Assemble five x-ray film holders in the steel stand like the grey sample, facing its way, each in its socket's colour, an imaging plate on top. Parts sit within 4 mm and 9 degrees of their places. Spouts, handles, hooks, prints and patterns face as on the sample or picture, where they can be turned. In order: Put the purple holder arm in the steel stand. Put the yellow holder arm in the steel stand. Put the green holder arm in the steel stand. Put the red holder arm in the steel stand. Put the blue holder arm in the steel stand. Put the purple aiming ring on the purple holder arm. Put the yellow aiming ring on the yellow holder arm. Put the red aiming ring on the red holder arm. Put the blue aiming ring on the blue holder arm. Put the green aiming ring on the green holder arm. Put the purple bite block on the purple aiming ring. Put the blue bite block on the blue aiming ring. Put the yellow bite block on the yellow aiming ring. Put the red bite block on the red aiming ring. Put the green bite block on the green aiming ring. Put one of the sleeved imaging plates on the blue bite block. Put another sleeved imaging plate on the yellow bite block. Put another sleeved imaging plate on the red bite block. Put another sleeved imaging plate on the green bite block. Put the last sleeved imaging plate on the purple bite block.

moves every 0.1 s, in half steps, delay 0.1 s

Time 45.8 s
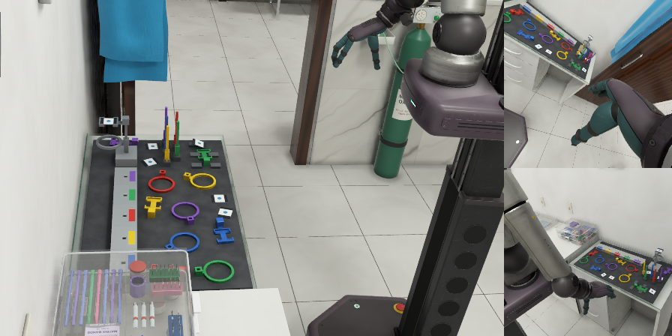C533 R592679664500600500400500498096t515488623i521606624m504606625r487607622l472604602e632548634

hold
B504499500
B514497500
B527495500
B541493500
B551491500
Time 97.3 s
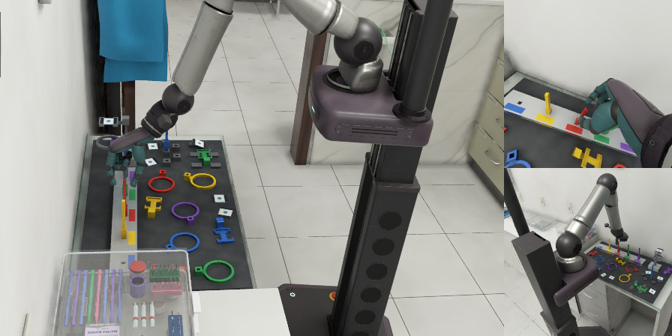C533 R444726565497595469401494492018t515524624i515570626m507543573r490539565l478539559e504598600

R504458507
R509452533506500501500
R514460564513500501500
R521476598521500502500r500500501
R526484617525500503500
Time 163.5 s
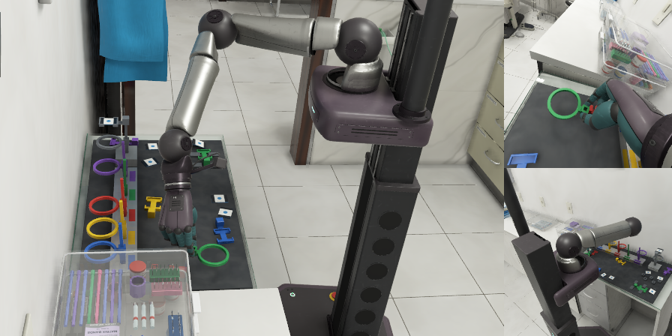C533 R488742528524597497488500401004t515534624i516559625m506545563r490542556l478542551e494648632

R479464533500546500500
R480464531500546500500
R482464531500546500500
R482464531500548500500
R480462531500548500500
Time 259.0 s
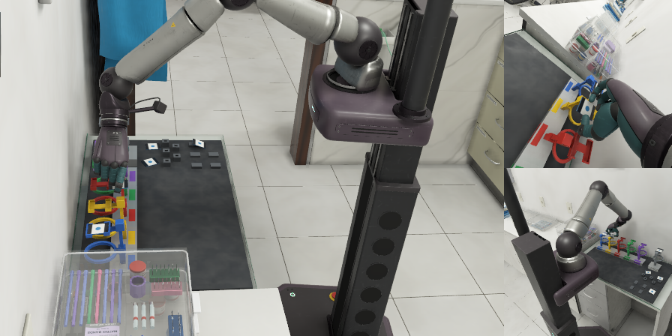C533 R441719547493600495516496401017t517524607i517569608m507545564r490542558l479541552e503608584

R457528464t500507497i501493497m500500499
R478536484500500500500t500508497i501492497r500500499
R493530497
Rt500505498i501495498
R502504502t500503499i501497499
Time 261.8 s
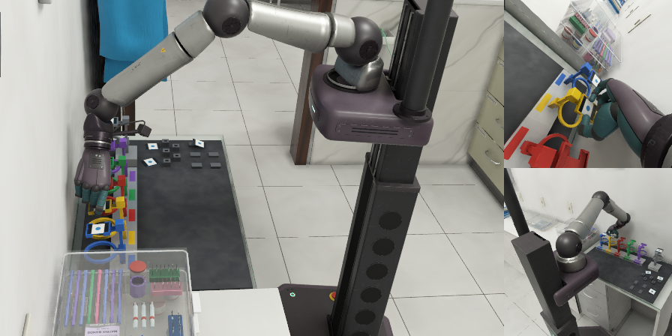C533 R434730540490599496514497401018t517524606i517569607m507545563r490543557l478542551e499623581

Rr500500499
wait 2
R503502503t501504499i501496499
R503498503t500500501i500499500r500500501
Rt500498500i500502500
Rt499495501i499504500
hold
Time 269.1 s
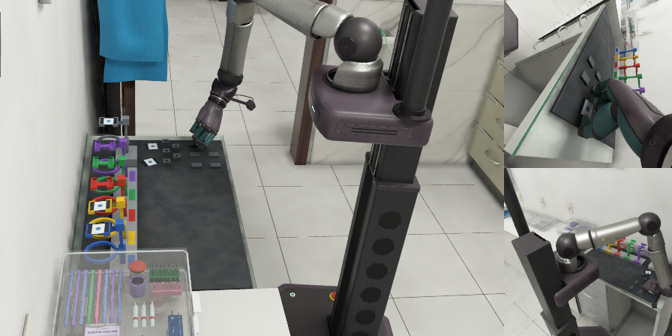C533 R483757665451587495505498400018t517523607i517568609m507543574r490541566l478539560e510629663

Rt500507498i501493496r500500497
Rm500500497l501500497
Rm500500497r500500497
Rm500500497r500500497l500500498
Rm500500497r500500497l500500498
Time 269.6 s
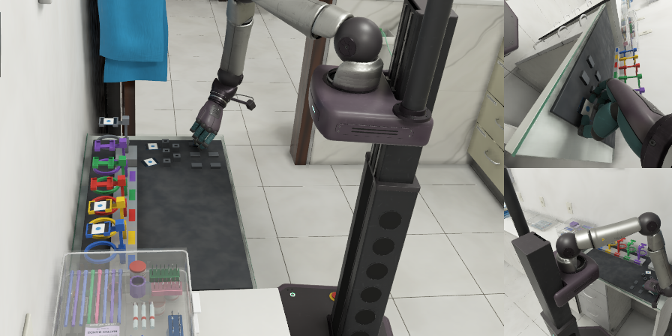C533 R484757665451587495505498400017t517524607i517568608m507544570r490540563l479539557e510629663

hold
Rm500500497r500500497l500501498
R500498498
R500490498m500500497r500501497l500501498
R499480496
R497464488
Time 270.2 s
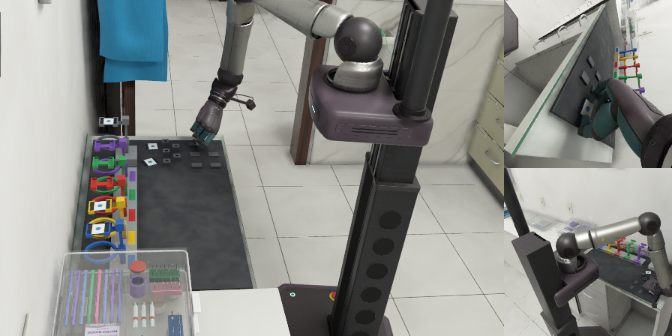C533 R483756665451587495505498400017t517524607i517568608m507544565r490541558l479540553e510629663

R491452475500500498500m500501498r499501499l500501499
R476440448501498494500
R461434423502498489500
R450430404501496487500
R449428397501496487500
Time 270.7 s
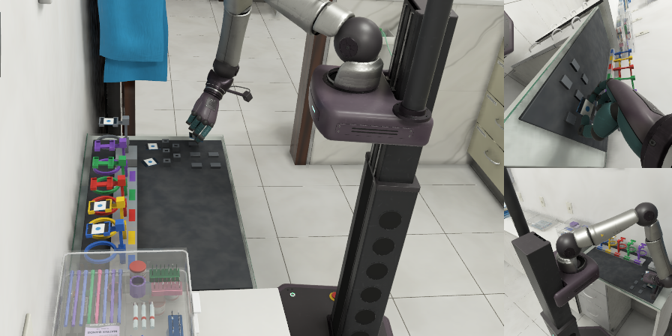C533 R480746658454588495506498400018t517524607i517568608m507545562r490542556l478542551e508619656

R449428397501496487500e487428413
R449428397501496487500e493432411
R449432397501496487500e497438413
R448434395501496485500e499446410
R446440393503496487500
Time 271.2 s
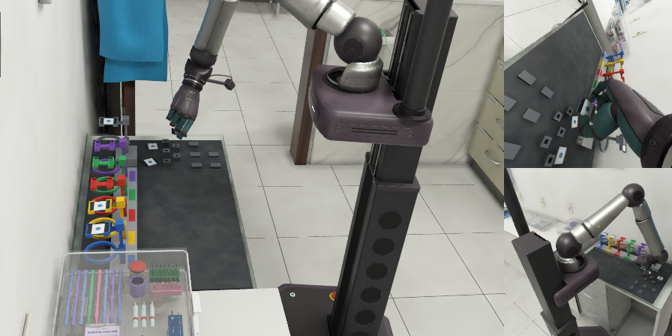C533 R469732636462593495509499400018t517524607i517568608m507545562r490542556l478542551e505604636

R446446393503498487500
R446454391501498487500
R446460391501498487500
R443468388501496487500
R443476388501496487500
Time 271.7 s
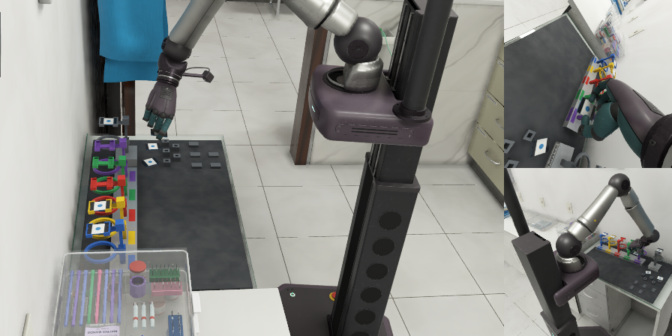C533 R457721614472596496510499401018t517524607i517568608m507545562r490542556l478542551e505596618

R440484384501496487500
R442490384503496487500
R441496382503496487500
R441498382502496489500
R440502382502498489500
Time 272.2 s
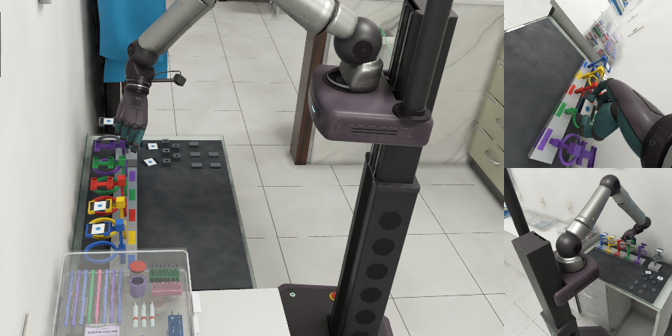C533 R444718589482598498514500401018t517524607i517568608m507545562r490542556l478542551e502600602

R440504386502498489500
R449508398502498489500
R459516417502498491500
R476528448e484556483
R489536476500498498500
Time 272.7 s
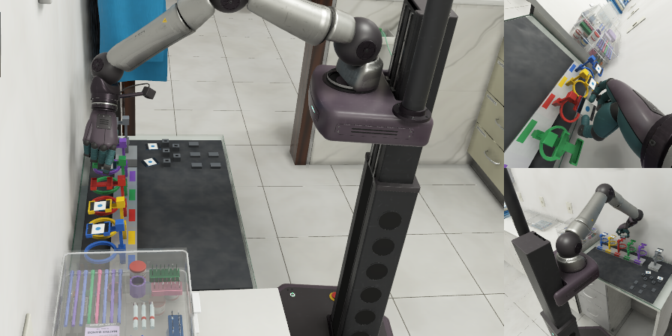C533 R433719565491600499516501401018t517524607i517568608m507545562r490542556l478542551e499613589

R497528495
R500516502
hold
hold
hold
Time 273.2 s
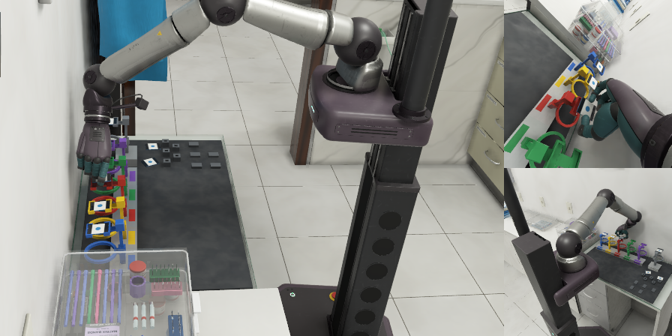C533 R431725562492600499516501401018t517524607i517568608m507545562r490542556l478542551e497619589

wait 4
Rt500506497i501493498r500501499l500500499
hold
R503496503
R503496505
hold
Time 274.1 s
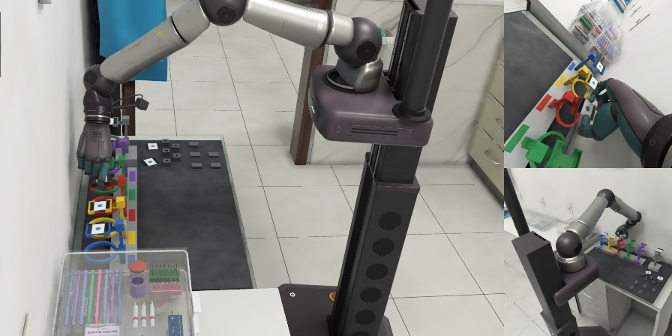C533 R431725562492600499516501401017t517524607i517569608m507545562r490543555l478542551e497619589

hold
hold
hold
R500506500502502500500
R500512500502504500500
R500514500
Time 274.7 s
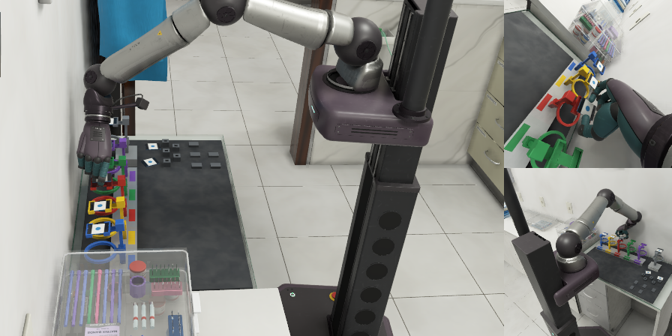C533 R431725563492600500516501401017t517524607i517569608m507545562r490543555l478542551e497619589

R502510500
R502506502
R502504502
R502510502502500502500
R502514502506502501500
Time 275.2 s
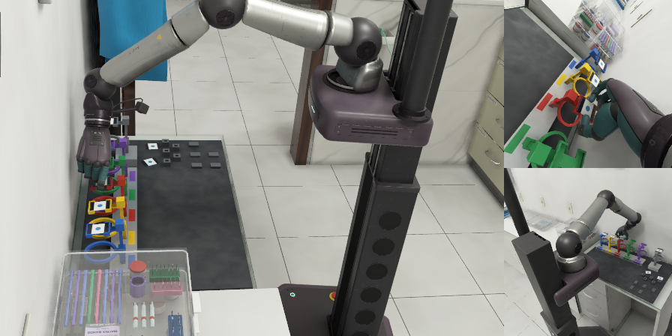C533 R431727562492600500515502401017t517524607i517569608m507545562r490543555l478542551e497621589

R504518501
R504518501
hold
hold
hold
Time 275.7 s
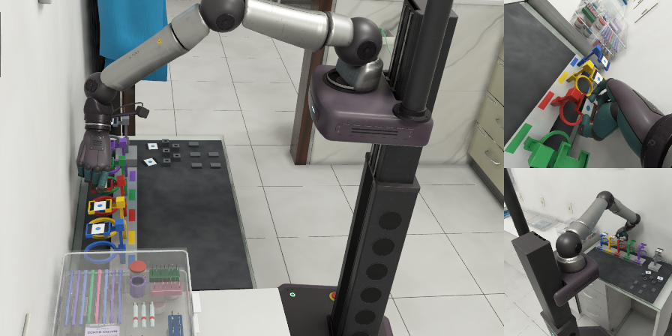C533 R431730563492600503514504401017t517525606i517568608m507545562r490543555l478542551e497622588

hold
hold
hold
hold
hold
hold
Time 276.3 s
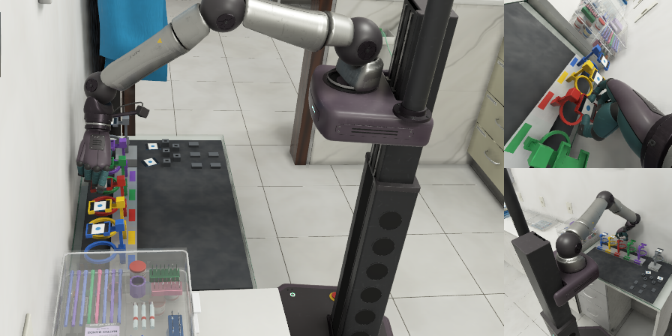C533 R431730562492600503514504401017t517525606i517569608m507545562r490543555l478542551e497622587

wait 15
R502504502t500503499i501495498
R502500502t500501500i500498500
Rt500499500i500501500
Rt499496500i499503500
R502500502t499495500i500504500
hold
Ri500503500m500499504r500499504l501499503
Rm500499506l500499503
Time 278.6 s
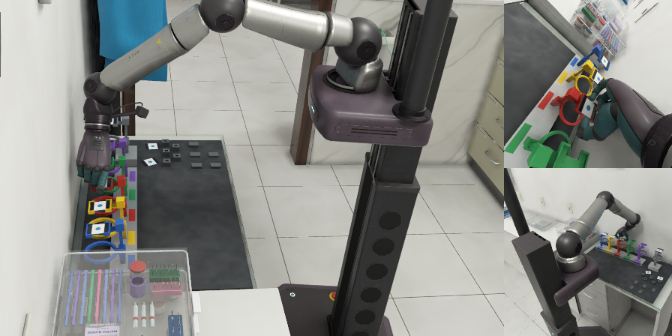C533 R431730562492600503514504401024t516520606i517573608m507545563r490543556l478542551e497622587

R502484502m500500506r500498507l501498506
R502460502500502502500m500500506r500499504l500499503
R506438507500510502500t500500501m500500506
R511424514500520500500r500500502l500500502
R520434526500530500500
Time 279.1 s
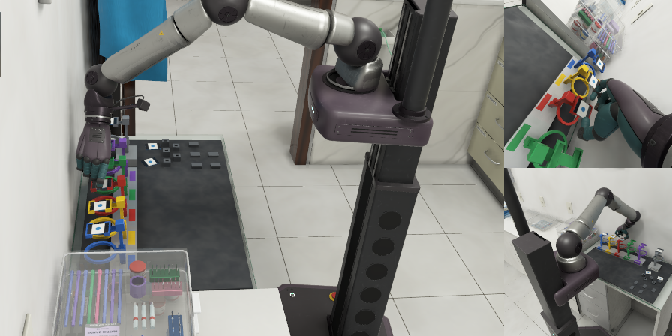C533 R431723563491600504511505401025t516519606i517575608m507544573r490541562l478540556e498618587

R527456541500540500500r500500502
R536480552500544500500r500500502l501500502
R539492557500546500500e524442524
R539496557500548502500
R539496557500548502500
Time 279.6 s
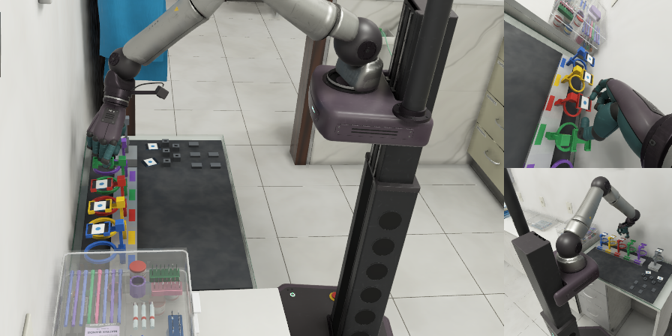C533 R437716572493600506481504402025t516519607i517575608m507544574r490540566l479539559e504602589

R539496557500548502500
R539496557500546500500
R539496559500546500500
R539496559500548500500
R539496559500548500500
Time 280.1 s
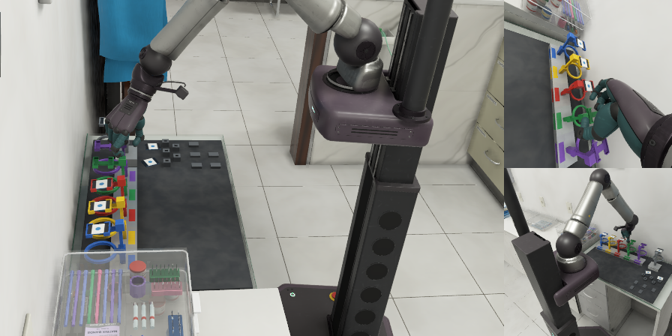C533 R445716584494599508448504414025t516519607i517575608m507544574r490541566l479539559e509592594

R539496557500548502500
R539496557500546502500
R541496557500546502500
R539496559500548500500
R539496557500548500500
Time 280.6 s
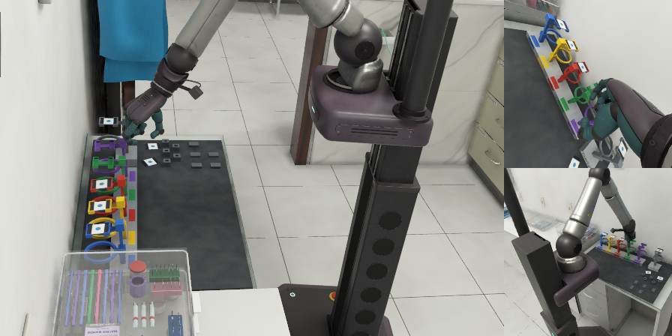C533 R453715596496599510422503438025t516519607i517575608m507544574r490541566l479539559e514585599

R537496557500548500500
R537498555500546502500
R533502556500548502500
R528504555500548502500
R523510556500548500500
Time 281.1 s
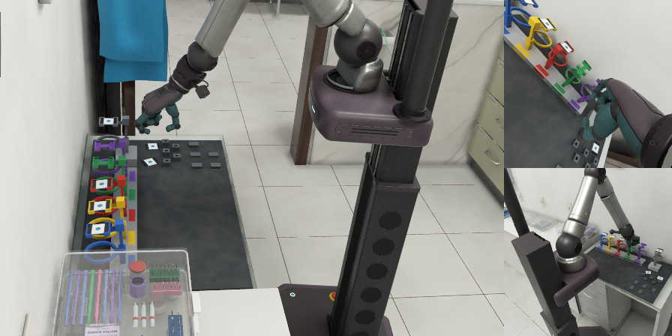C533 R460715608499599510405503469025t516519607i517575608m507544574r490541566l479539559e517582595

R516512556500548500500
R510518555500548500500
R506522556500548502500
R502526555502546502500
R495528554502546502500
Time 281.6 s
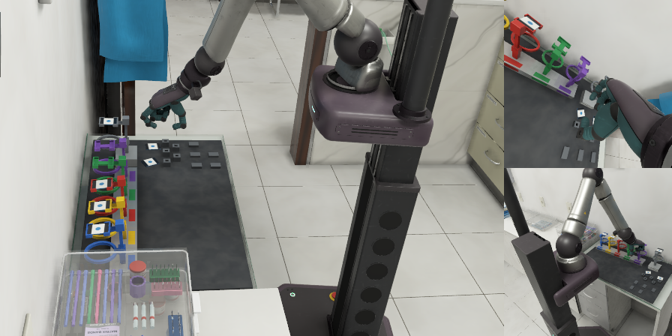C533 R463718619503600509400502504025t516519607i517575608m507544574r490541566l479539559e515586589

R491532553502546502500
R487534554500548502500
R487538554500548500500
R485538552500548500500
R485538552502548500500
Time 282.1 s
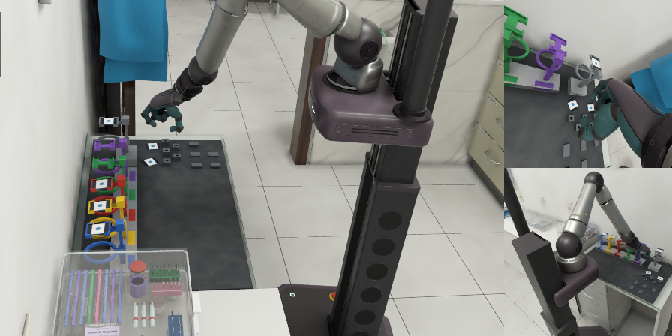C533 R461726630506599509407502538025t516519607i517575608m507544574r490541566l479539559e510596584

R485538552502548502500
R485538552502546502500
R485538554502546502500
R485538554502548502500
R483536555502548502500
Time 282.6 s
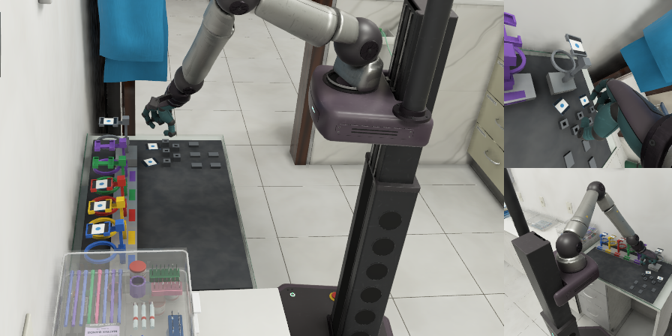C533 R457734641508599507426501567025t516519607i517575608m507544574r490541566l479539559e504609580

R485538552500548500500
R485538552500546500500
R485538554500546500500
R485538554502548502500e479570515
R486538550502544502500e480572519
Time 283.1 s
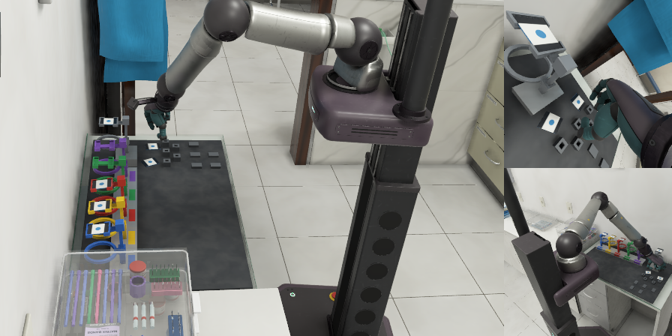C533 R453743652510599504454501589025t516519607i517575608m507544574r490541566l479539559e499623579

R489538543502538502500e483568518
R493542532500528500500
R496546521500518500500
R498540509
R501526504
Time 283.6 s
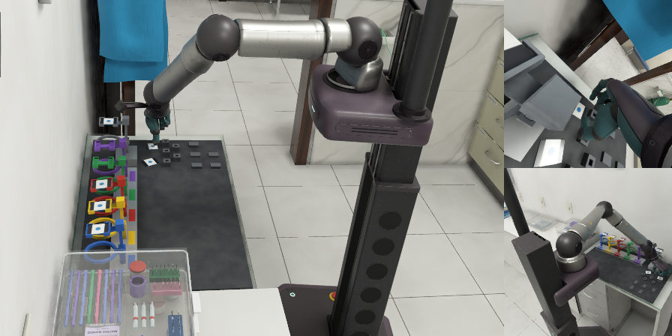C533 R451752660511599503476500597025t516519607i517575608m507544574r490541566l479539559e496637583

hold
hold
hold
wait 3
R500508502
R500516502500498502500
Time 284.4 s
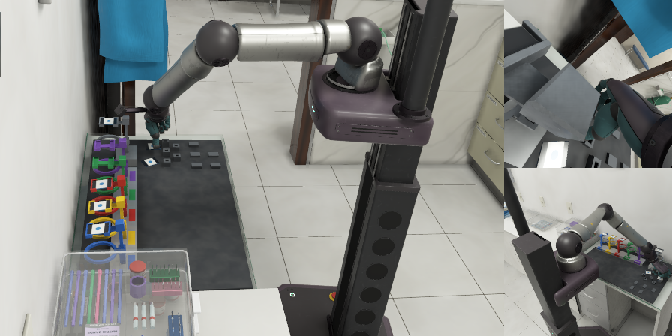C533 R451754660511599503476500597025t516519607i517575608m507544574r490541566l479539559e495640584

R500524502
R500524500
R500516500
hold
R502502502
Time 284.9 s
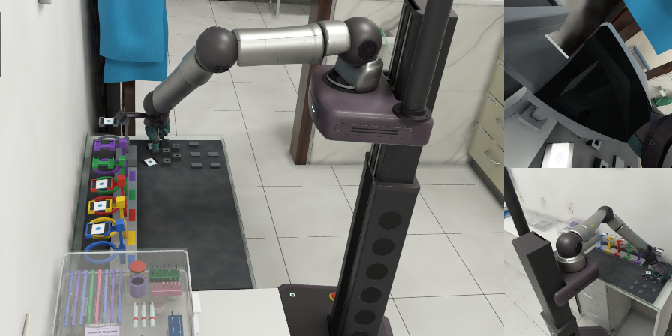C533 R451758660510599503475499597025t516519607i517575607m507544574r490541566l479539559e495644584

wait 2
Rt500504500i500495501
hold
Ri500495500
Rt501502500i501495500
Rt501503500i501495500
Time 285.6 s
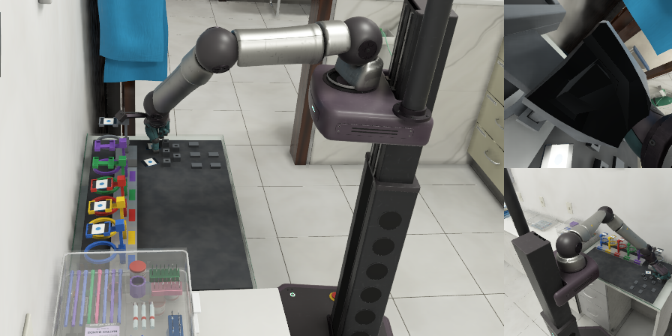C533 R451758660510599504475499597019t516523607i517570608m507544574r490541566l479539559e495645584

Ri501495500
Rt500499499i500499499
Rt500502498i500496498m500500499r500500499l500500499
Rt500506498i501494498m500500497r500500497l500500497
Rt500507498i501493498
Rt500508498i501491498m500500497r500500497l501501497
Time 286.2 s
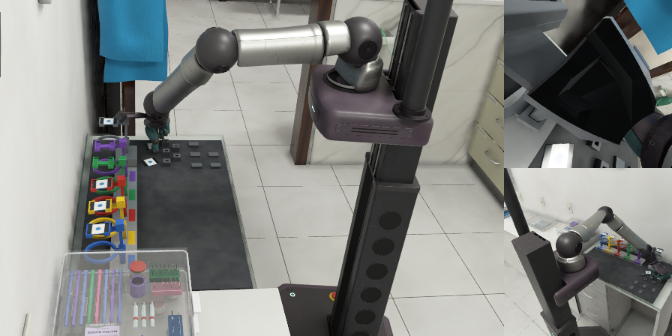C533 R451759660510599503475499597017t517524606i517569607m507544573r490541564l479539558e495645584

Ri501491497m500500497r500500497
Rm500500497l501501498
Rm500500497r500500497l500500498
hold
Rm500500497r500501497l500500498
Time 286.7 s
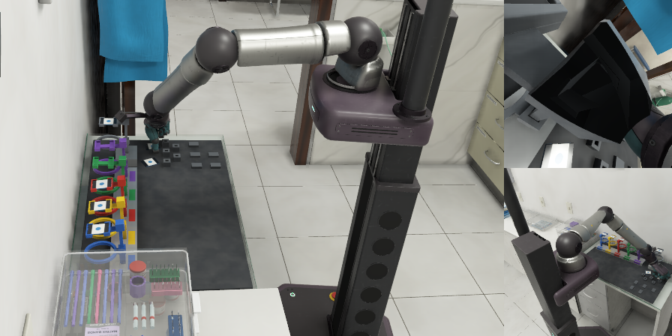C533 R451758660510599503475499597017t517524607i517568608m507544567r490540560l479540554e495645584

R502500500
R502492500m500500497r500501498l500501498
R502482500
R503466497500496500500
R505456493500488500500m500501499r499501499
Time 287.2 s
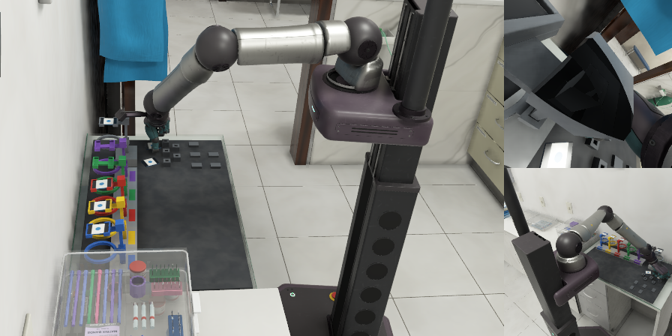C533 R451757660510599503475499597017t517524607i517568608m507544564r490541557l478541551e495644584

R508454482498476500500
R512456473498464500500
R515458466500458500500
R517458464500454500500
R518458461500454500500
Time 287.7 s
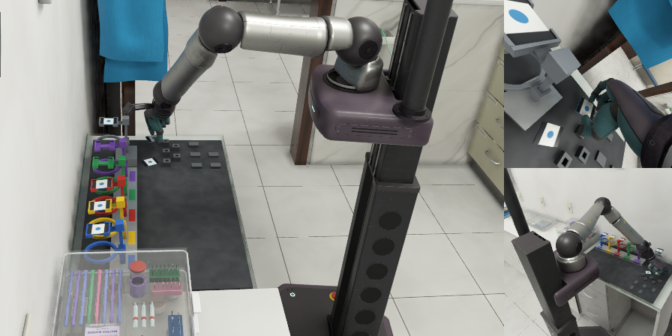C533 R453748655509599505455500589018t517524607i517568608m507545563r490542556l478541551e497631582

R519458463500454500500
R517458464500454500500
R517458464498452500500
R517460464498452500500
R517460464498454500500
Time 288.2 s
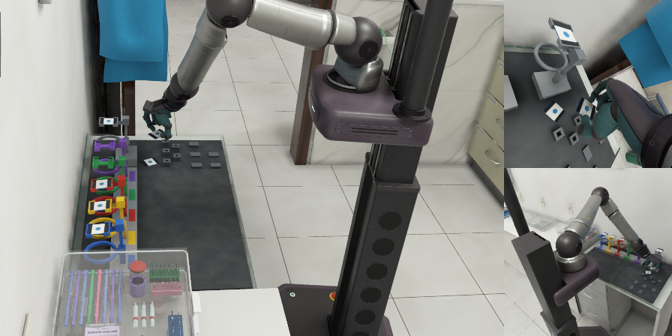C533 R456739647507599508427500569018t517524607i517568608m507545563r490542556l478541551e500617582

R517460464500454500500
R516458462498454500500
R519458463498454500500
R519458463498454500500
R517458464498452500500
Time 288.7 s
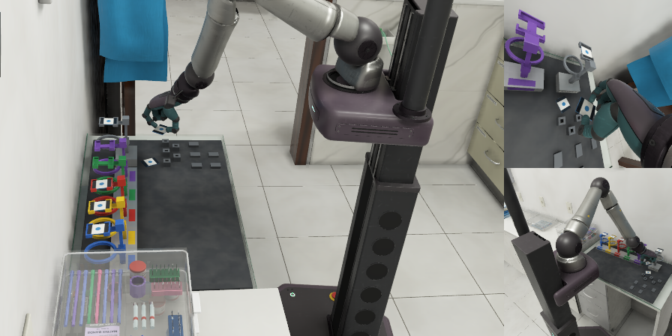C533 R459730639504600509408500540018t517524607i517568608m507545563r490542556l478541551e504603587

R517460464500452500500e523450530
R515460464500454500500e523454530
R513464464500454500500e522458528
R506466464498454500500e522462534
R502470463498454500500e518466537
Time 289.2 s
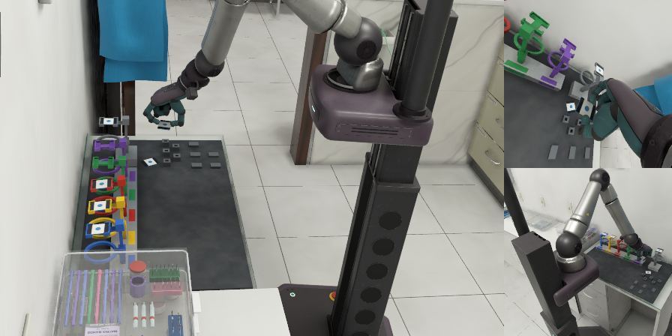C533 R462722631500599510400500506018t517524607i517568608m507545563r490542556l478541551e509593593

R498474464498454500500e516472535
R494478462498454500500
R488484462498452500500
R483488461500452500500
R477492460500454500500
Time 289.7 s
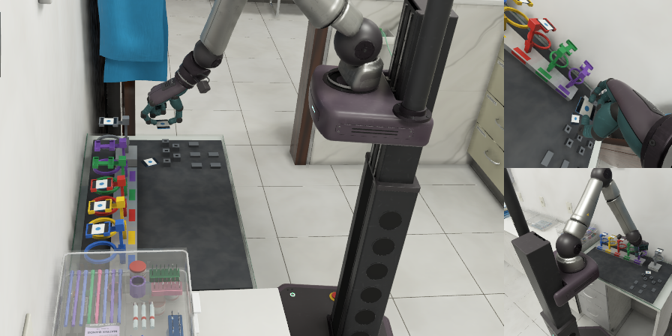C533 R460718622497600509404500472018t517524607i517568608m507545563r490542556l478541551e512587600

R473494459500454498500
R469498460500454498500
R466500458498452500500
R466500458498454500500
R466502458498454500500
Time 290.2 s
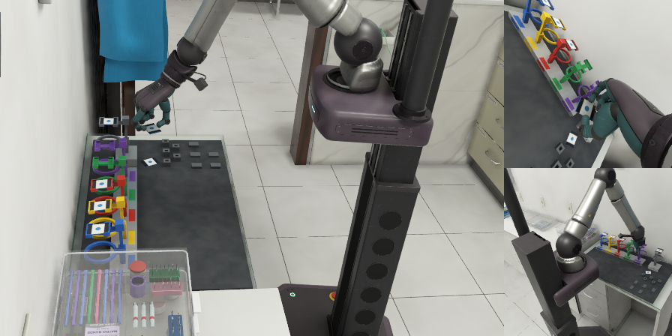C533 R453717613494600508420500441018t517524607i517568608m507545563r490542556l478541551e511587605

R464502459500454500500
R464502459500454500500
R464502459500454500500
R464500459500452500500
R467500460500452500500
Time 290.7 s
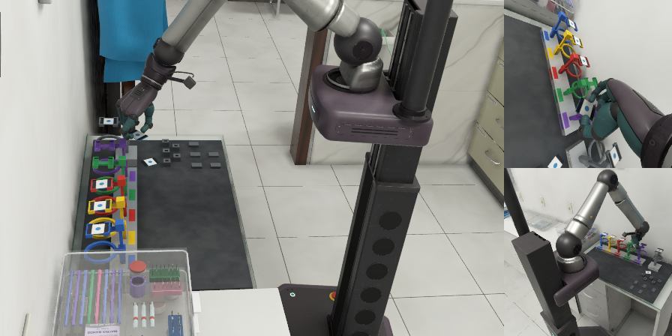C533 R445718604493600505444500417018t517524607i517568608m507545563r490542556l478541551e507593604

R465500461498454500500
R466502458498454500500
R464502459498454498500
R464502459500454500500
R464500459500454500500
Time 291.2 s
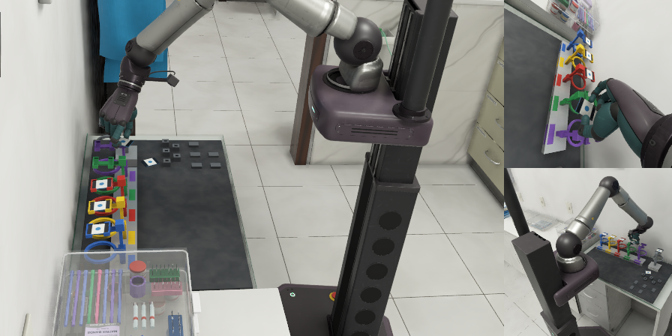C533 R437718595492600502476500403018t517524607i517568608m507545563r490542556l478541551e502601601

R464500459500454500500
R467502460500454500500
R470508466500460500500
R478514472500466500500
R486526483
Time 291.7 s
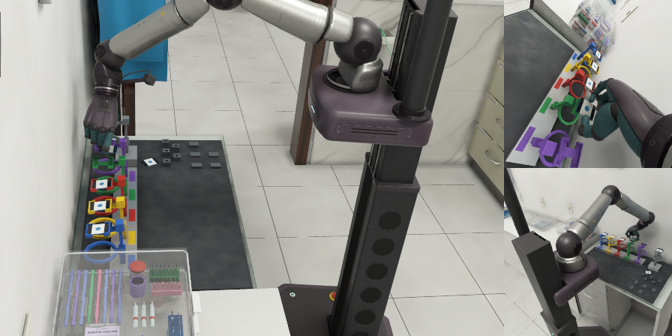C533 R430719586492600500509500400018t517524607i517568608m507545563r490542556l478541551e497613599

R494536491498490500500
R500530498
hold
hold
R502500502
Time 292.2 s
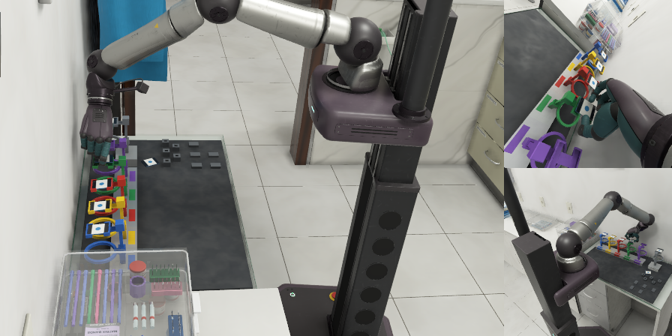C533 R428725584492600498515500401018t517524607i517568608m507545563r490542556l478541551e494621599

hold
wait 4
R500500500502500498500
R498502500501500494500
R498504500
R498504502
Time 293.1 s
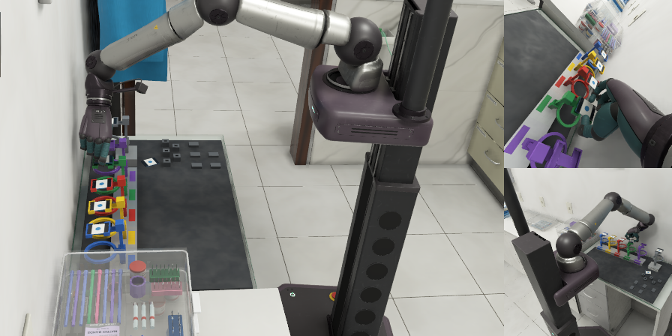C533 R428725584494600499515500401018t517524607i517568608m507545563r490542556l478541551e494623599

R500504502
R502504502
R502510502504502501500
R502518502506502501500
R502522502
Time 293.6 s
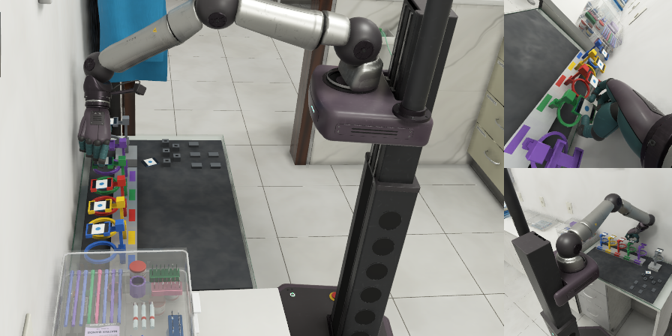C533 R427727584494600500515501401018t517524607i517568608m507545563r490542556l478541551e494625599

R502522500
hold
hold
hold
hold
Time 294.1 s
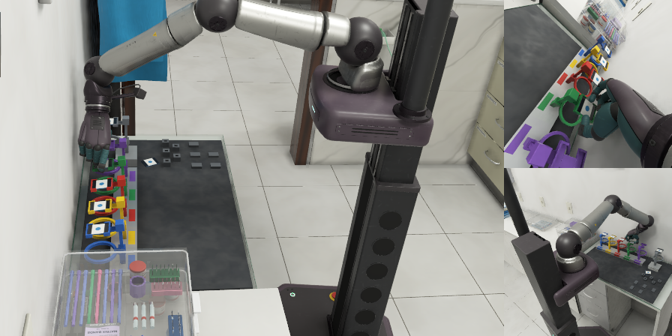C533 R427729584494600502514502401018t517524607i517568607m507545563r490542556l478541551e493626598

hold
R502502502t500504499i501496499
R502500502t500500501i500499500
R502498502t500498500i500502500
Rt499495500i499504500
Rt499495500i499505500
Rt500497500m500499502r500499502l500499502
Ri500502500m500499506r500500504
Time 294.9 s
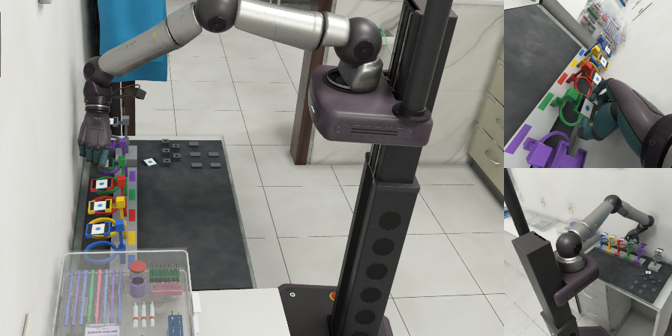C533 R427729584495600502514502401024t516520607i517572607m507545563r490542556l478541551e493626598

Rm500498507r500499503l501498505
R500486502i500501500m500499507r500499506l501499503
R502462502500498502500m499500505
R506438509500496502500t500501500m499501504r500499505l500500502
R514422526500492502500m500501502r500500502
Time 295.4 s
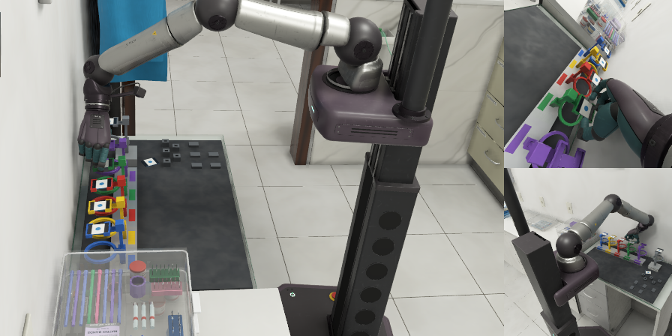C533 R427727584494600502515502401025t517519607i517574607m506543572r490540563l478540556e494625598

R524430554498488502500r500500502l500500502
R538450588497484505500e511450541
R549476610497480505500l501500502e506464554
R555496621497478507500
R555512619497476505500
